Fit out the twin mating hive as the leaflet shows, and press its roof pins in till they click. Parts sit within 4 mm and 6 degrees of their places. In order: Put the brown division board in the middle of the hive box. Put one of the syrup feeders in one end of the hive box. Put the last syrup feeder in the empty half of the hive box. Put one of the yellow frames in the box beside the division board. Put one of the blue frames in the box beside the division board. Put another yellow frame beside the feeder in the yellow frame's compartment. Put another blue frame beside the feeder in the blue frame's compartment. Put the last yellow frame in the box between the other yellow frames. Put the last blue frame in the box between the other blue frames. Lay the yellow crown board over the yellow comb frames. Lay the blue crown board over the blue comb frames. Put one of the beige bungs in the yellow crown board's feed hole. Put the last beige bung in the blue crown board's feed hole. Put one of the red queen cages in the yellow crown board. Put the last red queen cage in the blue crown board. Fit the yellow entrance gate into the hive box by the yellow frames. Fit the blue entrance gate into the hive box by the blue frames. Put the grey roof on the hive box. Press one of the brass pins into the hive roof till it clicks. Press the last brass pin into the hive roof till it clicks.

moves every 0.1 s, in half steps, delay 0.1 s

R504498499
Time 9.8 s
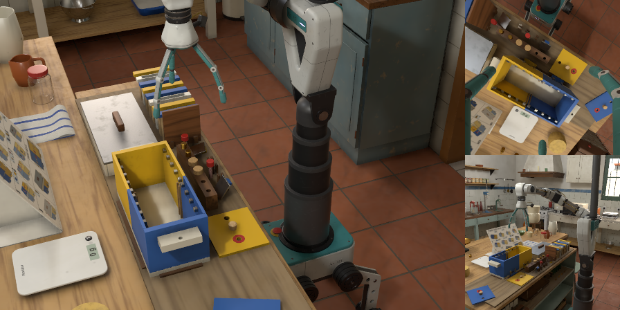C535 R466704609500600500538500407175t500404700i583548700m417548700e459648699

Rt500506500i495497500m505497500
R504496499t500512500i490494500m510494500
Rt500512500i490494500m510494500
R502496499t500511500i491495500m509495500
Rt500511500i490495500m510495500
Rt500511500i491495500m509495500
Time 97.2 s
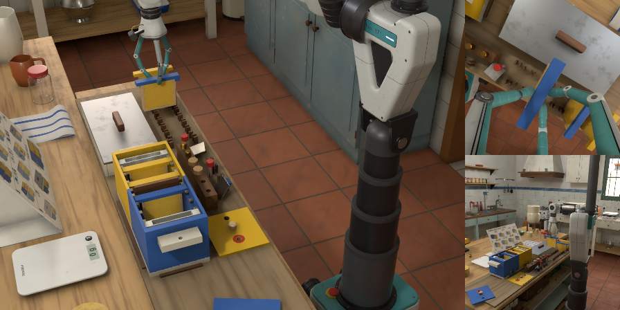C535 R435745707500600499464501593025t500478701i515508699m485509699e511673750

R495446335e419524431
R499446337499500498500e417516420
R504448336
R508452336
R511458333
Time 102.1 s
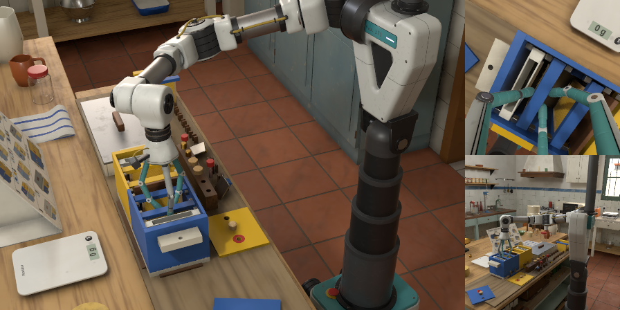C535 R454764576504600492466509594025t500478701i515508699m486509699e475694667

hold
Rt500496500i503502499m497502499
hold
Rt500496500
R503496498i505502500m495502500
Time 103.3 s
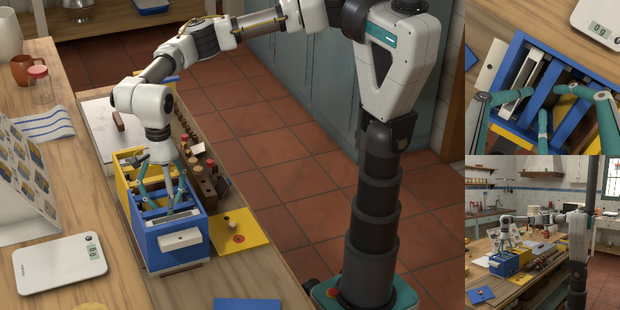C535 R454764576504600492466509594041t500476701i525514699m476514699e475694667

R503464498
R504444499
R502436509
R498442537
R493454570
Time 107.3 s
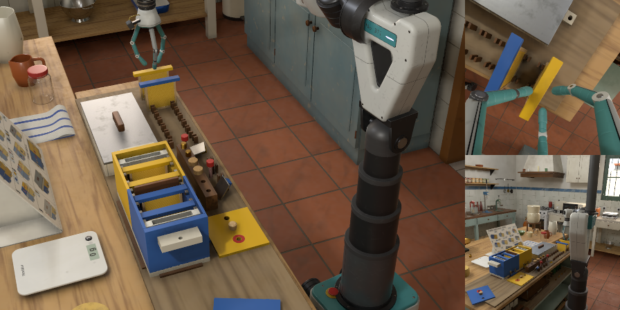C535 R425765773500600499465501594038t500474699i522513699m478513699e512677751

R502516496501498502500
R501526494
R504530495
R505524496
hold
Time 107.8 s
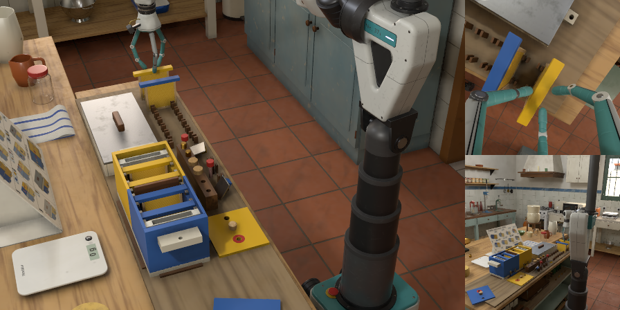C535 R425770773500600500464500593038t500474699i522513699m478513699e511678750

R503504498
R503498498
hold
hold
Rt500503501i496498501m503498501
hold
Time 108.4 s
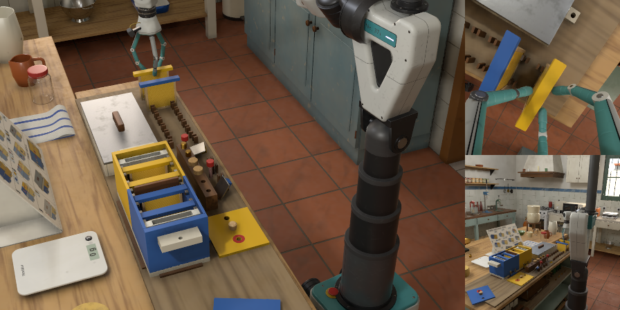C535 R425772773500600500464500593038t500474699i522513699m478513699e511679750

Rt500503501i496498500m504497500
Rt500505500i496498499m505497499
Rt500505500
Rt500506499i497498500m504498500
Rt500507499i497496500m504496500
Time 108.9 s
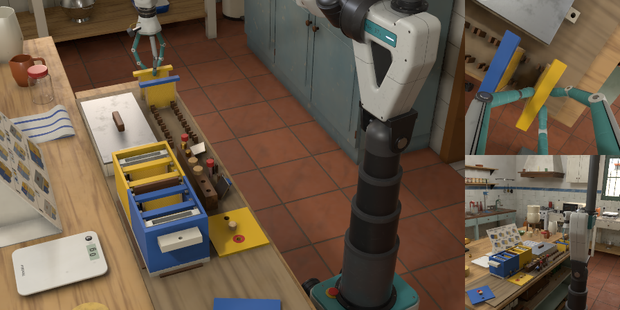C535 R425771773500600500464500593027t500479700i516511700m484511700e511679750

Rt500508498i497495500m504495500
Rt500508498i497493499m503493499
Ri497492498m502493498
Ri498493498m500493498
hold
hold
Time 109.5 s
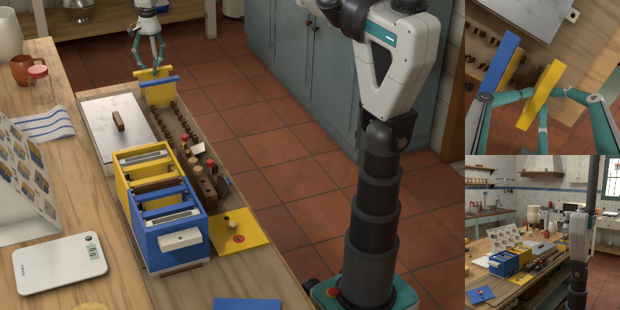C535 R425771773500600500464500593025t500479700i515509700m484509700e511679750

R503480498
R503462498
R504438495
R504422489
R501398474
R496378455
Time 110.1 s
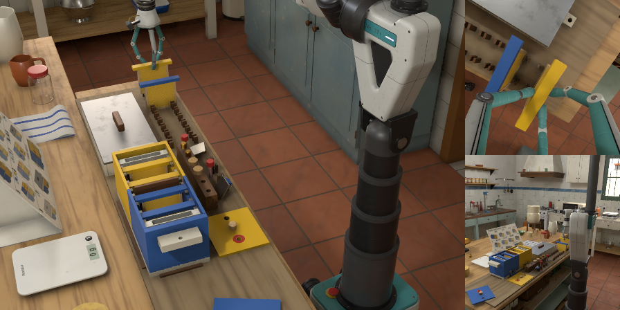C535 R424762772499600500464500593025t500479700i515509700m484509700e513675752

R491374422
R487382394
R485400368
R484418354
R488436343
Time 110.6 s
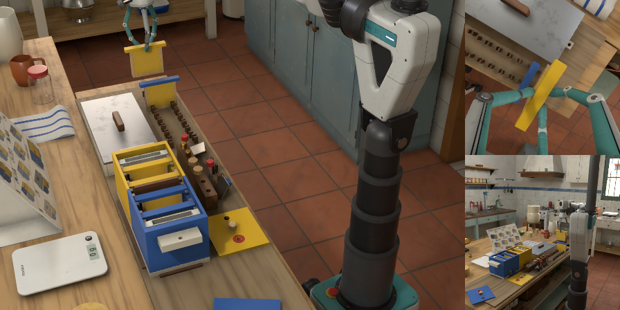C535 R421738753499600500464500593025t500479700i515509700m484509700e512672751

R489450337
R494462334
R498470333
R504476331
R509480330
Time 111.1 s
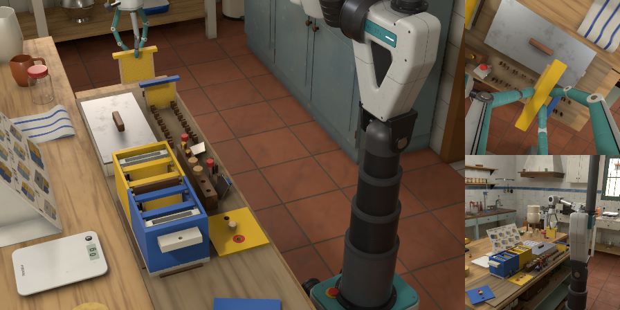C535 R419729718499600500464500593025t500479700i515509700m484509700e503675743

R512484330e448514444
R514486331e446510438
R520488331
R526488332
R531488333
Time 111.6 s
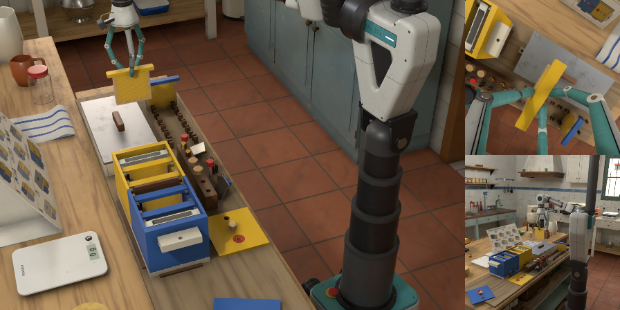C535 R421727682499600500464500593025t500479700i515509700m484509700e491678730

R537490334497500500500
R540492334e453508418
R544498336e455500414
R548506338e458496412
R552514340e464490417
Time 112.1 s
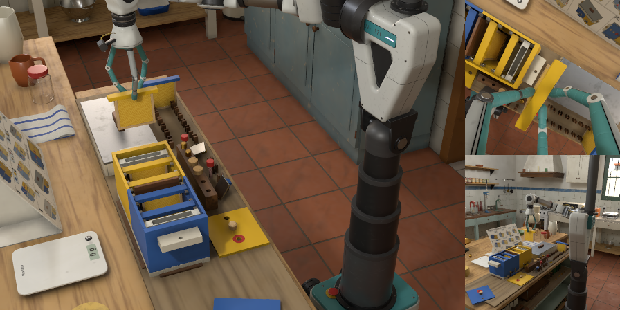C535 R428726646500600500464500593025t500479700i515509700m484509700e481679711

R554522350e467494414
R549524367
R541522398
R529516433
R518508464
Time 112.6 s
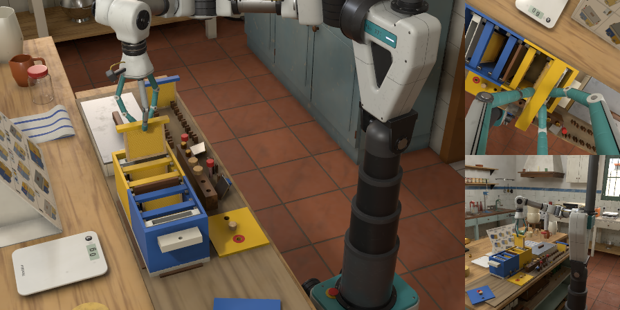C535 R438731618500600500464500593025t500479700i515509700m484509700e475679695

hold
R505498496
hold
hold
R503508500499498498500
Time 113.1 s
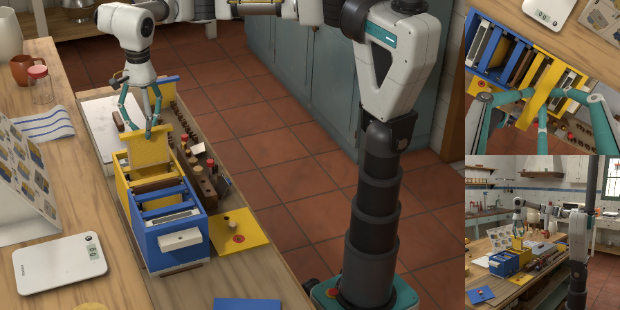C535 R439732615500600499464501593025t500479700i515509700m484509700e475679694

R503524500
R503550500
R503572500
R503590500
R504596499
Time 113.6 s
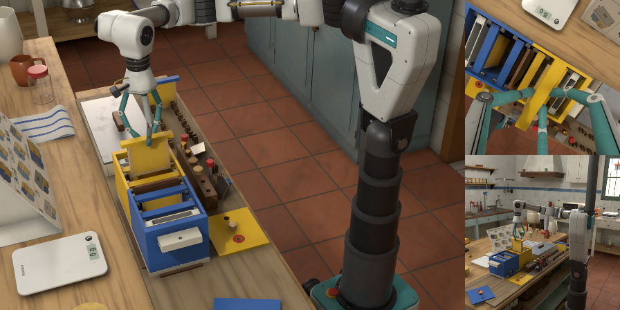C535 R439741615501600499463501593025t500479700i515509700m484509700e476684695

R504592499
R504580499
R502560499
R502544499
R503532498
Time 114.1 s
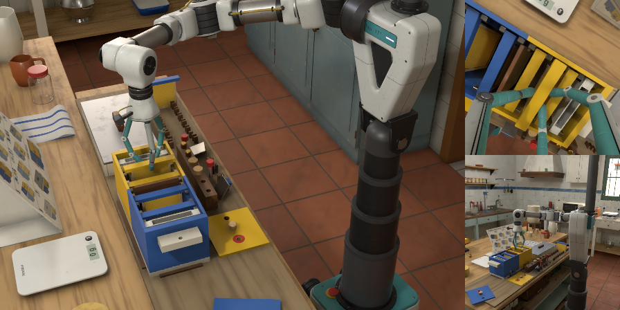C535 R439759615501600499464501593025t500479700i515509700m484509700e477691696

R504524499
R504514499
R503506500
hold
hold
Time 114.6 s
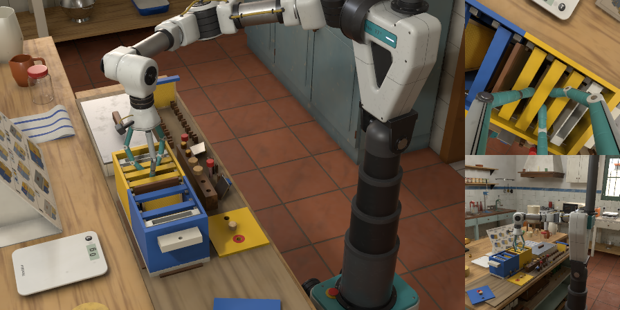C535 R439763615501600499463501593025t500479700i515509700m484509700e477692696

hold
Rt500497500i499500500m500500501
Rt500495500i499500500m500500501
Ri500499500m500500499
hold
Ri501500500m500501499
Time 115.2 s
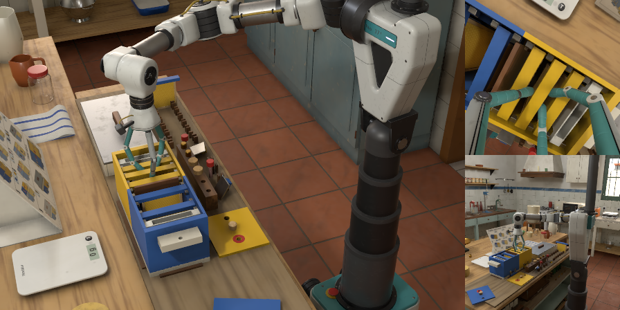C535 R439763615501600499464501593027t500476700i515509700m484509700e477692696

Ri500501500
hold
hold
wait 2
R503484498t500500501
R503468500t500500501
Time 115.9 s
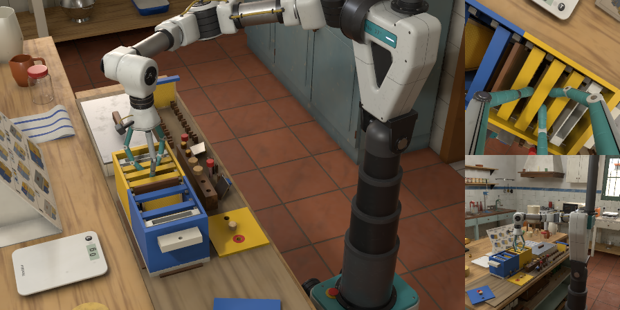C535 R439763615501600499464501593027t500476700i515509700m484509699e477692696

R503444510t500499500
R501430532t500499499i502500500m499500500
R501424570t500496499i507503500m494503500
R497428608t500498499
R495446639t500500499
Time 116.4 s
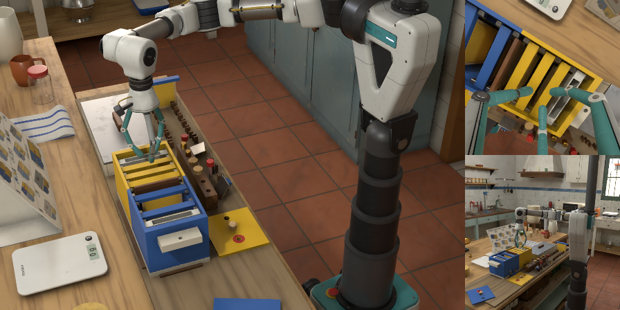C535 R439750624500600499463501593037t500473700i521512700m480512699e479687705

R496464656t500501500
R497482661t500501500
R495492662502500499500
R495500662
R495502662
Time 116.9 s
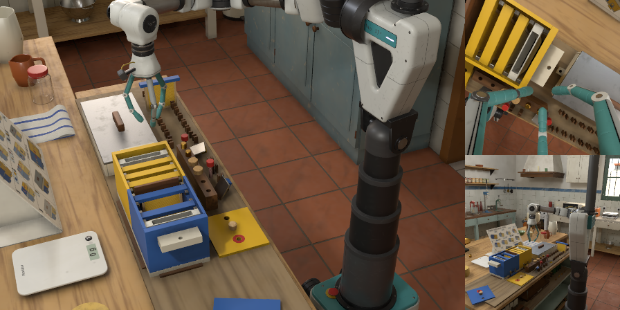C535 R437746659500600499463502593038t500474699i522513700m478513699e491682730

R495504662
R495502662
R495504662
R495504662
R497510661501502502500
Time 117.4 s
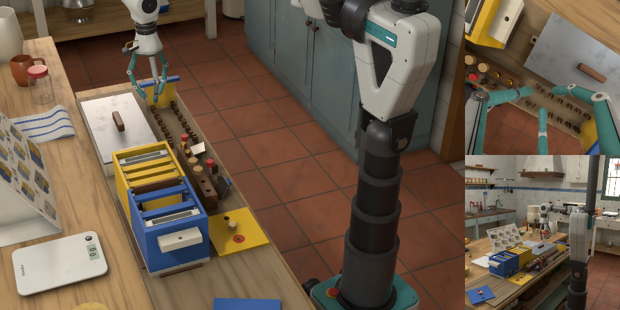C535 R435747694501600499463502593038t500474699i522513700m478513699e507676747

R497514661
R496520659
R494528658
R493538656
R495546652
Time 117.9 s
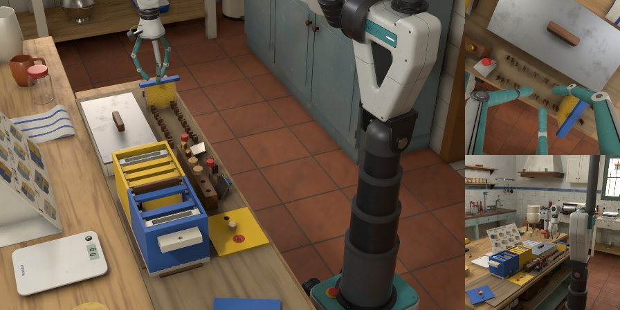C535 R433753728500600499464501593038t500474699i522513700m478513699e519670755

R497554641
R498556622
R499546591503502500500
R500532560
R502516529
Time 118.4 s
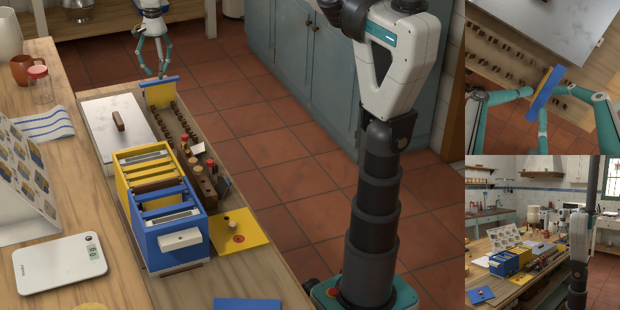C535 R432764753501600499465501594038t500474699i522513700m478513699e520670756

R503506510501500502500
hold
hold
hold
hold
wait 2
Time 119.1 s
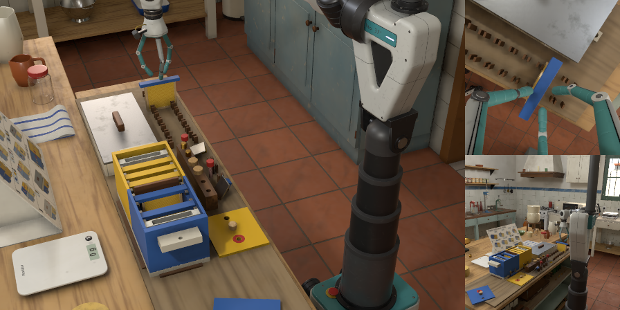C535 R432765754500600500465501594038t500474699i522513700m478513699e520670756

R503496498
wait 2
R502508496
R502522496
R502532496
R502530496
R503520498
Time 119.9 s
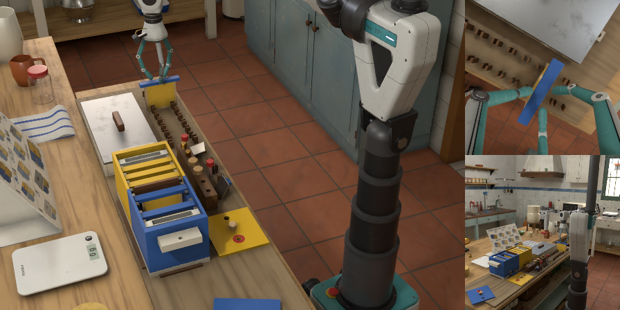C535 R432770754500600499465501594038t500474699i522513700m478513699e519671755

hold
hold
hold
Rt500504501i495497500m504498501
hold
Rt500505500i495497500m504497500
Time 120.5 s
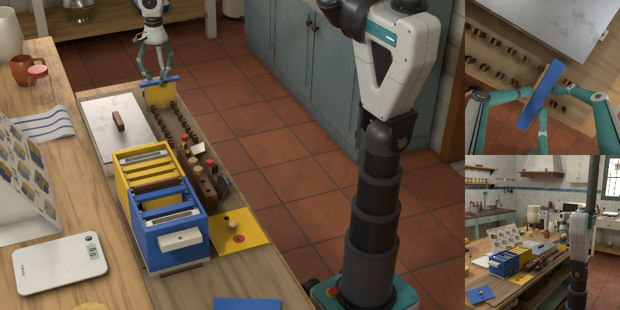C535 R432771754500600500465501594031t500477700i519511700m481511700e519672755

Rt500506499i496498499m504497499
Rt500508498i495496499m504497499
Rt500508498i494495498m505496499
Rt500508498i495494498m505494499
Ri496493498m504493498
Ri497492498m503492498
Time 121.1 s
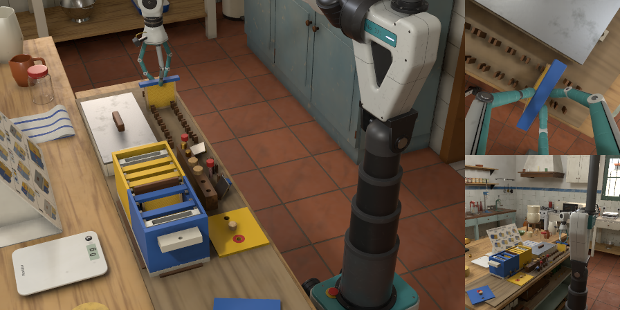C535 R432771754500600500465501594025t500480700i515510700m485510700e519672755

Rm503492498
hold
hold
R503482498
R503466498
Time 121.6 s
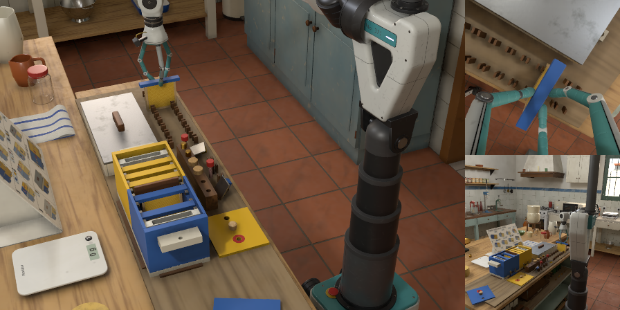C535 R432771754500600500465501594025t500479700i515509699m485509700e519672755

R502446496
R503432490
R499418468
R495410441500498500500
R490410404
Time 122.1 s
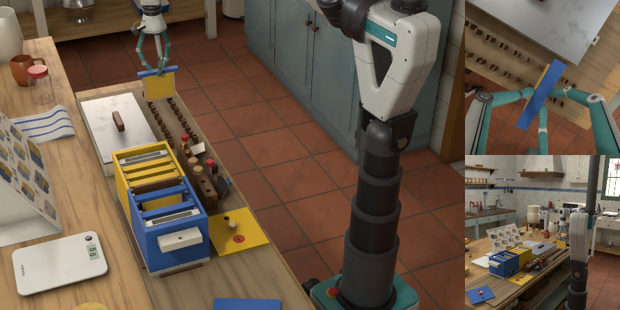C535 R431757750500600499465501594025t500479700i515509699m485509700e520669756

R487418374
R487430354
R488440346
R491448343
R496450342e440522458
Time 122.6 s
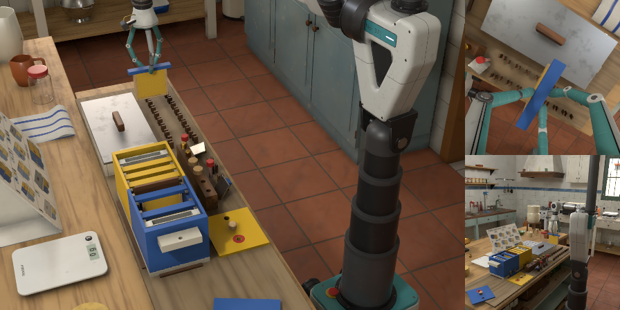C535 R428743720500600500464500593025t500479700i515509699m485509700e513673751

R500452342e438516452
R502452340
R506454340
R509456340
R514460341
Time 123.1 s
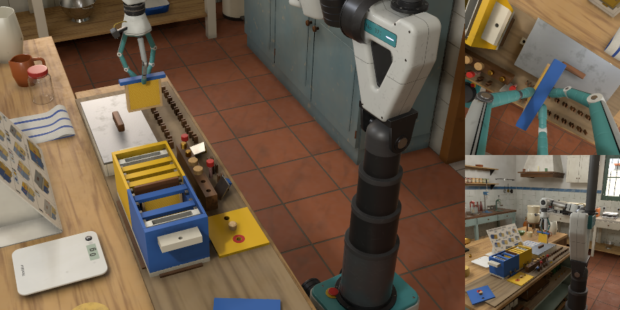C535 R428734686500600500464500593025t500479700i515509699m485509700e499676739

R517464341497500500500
R520470339
R523476339
R528480338
R533484339e446502400
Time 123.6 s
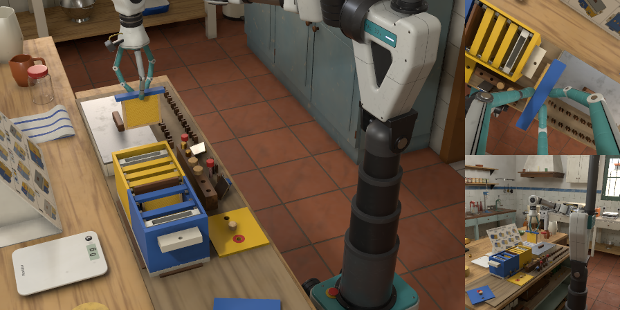C535 R432728652500600499464501593025t500479700i515509699m485509700e485679720

R536490339e451500396
R539494340e458488399
R543498342e463486395
R546502342
R551508343
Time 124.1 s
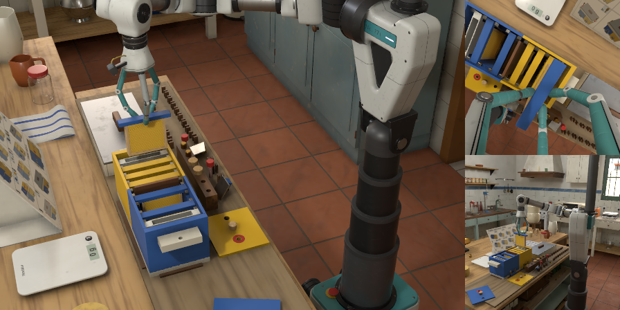C535 R439727618500600499464501593025t500479700i515509699m485509700e475677696

R554512346
R552514357
R549514372
R539510403
R527508434
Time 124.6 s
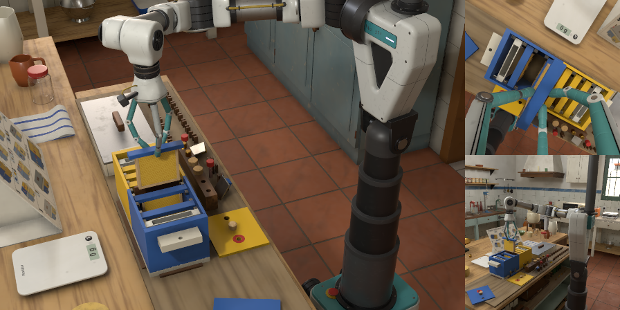C535 R449731588500600499464501593025t500479700i515509699m485509700e472678672

R517502467
hold
hold
R503498500
hold
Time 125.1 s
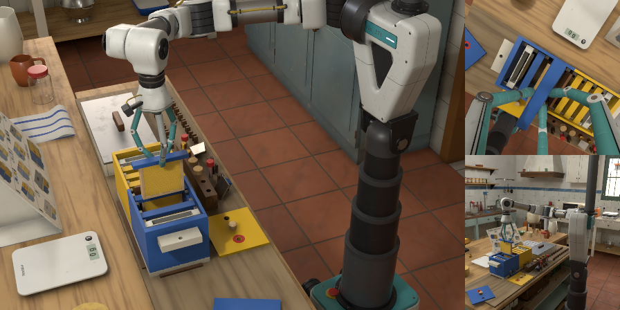C535 R451731584500600499464501593025t500479700i515509699m485509700e472678669

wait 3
R503498500
hold
hold
R504510499
R504524499
R504550499500500497500
R502570499
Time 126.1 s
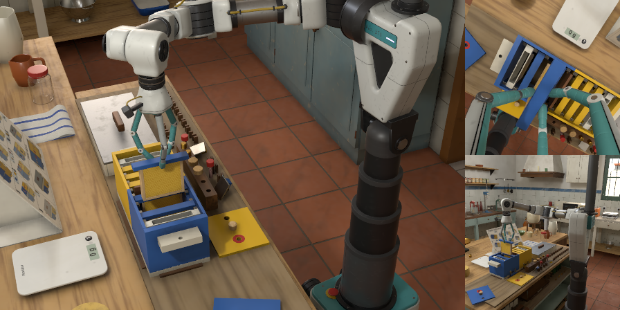C535 R451734584500600499464502593025t500479700i515509699m485509700e473680669

R502590499
R502598499
R504592499
R504580499
R504562499
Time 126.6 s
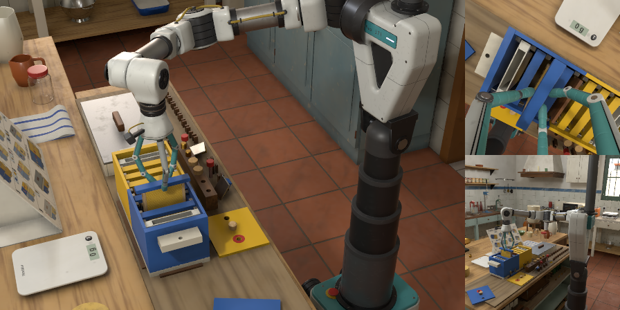C535 R451753584502600499464502593025t500479700i515509699m485509700e474689670

R504548499
R503534500
R503524500
R503514500
hold
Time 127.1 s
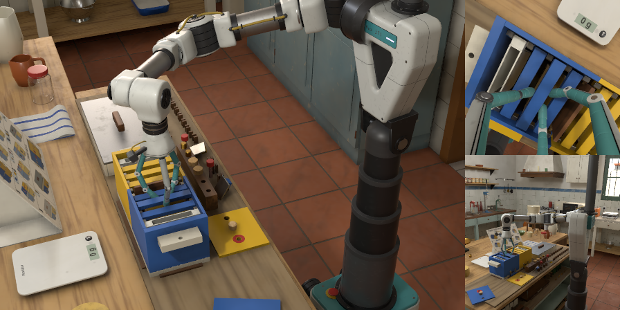C535 R451763584502600499464502593025t500479700i515509699m485509700e475693671

hold
hold
Rt500497500i503502500m500500501
Rt500495500i504503500m500500501
Rm500500499
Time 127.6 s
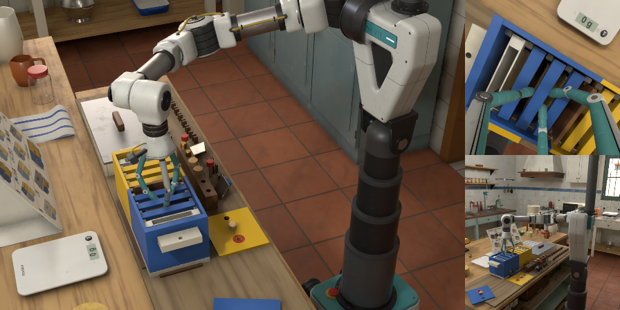C535 R451764584502600499464502593027t500477700i516509699m485509700e475693671

Ri504503501
Rt500496500i504503501
Rt500496501i504504502
hold
Rt500497502i503505502m500500501
